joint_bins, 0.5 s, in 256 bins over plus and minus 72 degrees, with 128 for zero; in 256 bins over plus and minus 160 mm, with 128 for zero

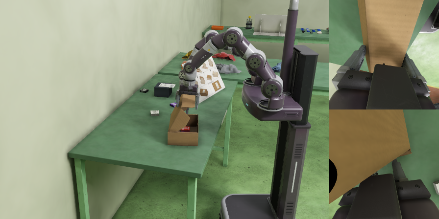R joints 2 44 15 94 47 33 -122, 493 -113 90, 6 39 -92, 98 -18 -1, 40. L joints -17 36 -1 101 0 41 -83, 479 63 202, 5 -1 -100, -98 19 -5, 94. Torso joints 733. Base. Camera 603 1980 965, 0 -93 -38, -100 0 0

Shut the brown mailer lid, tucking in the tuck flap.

128 129 128 127 127 128 129 107 128 132 132 129 129 123 127 228 128 128 128 128
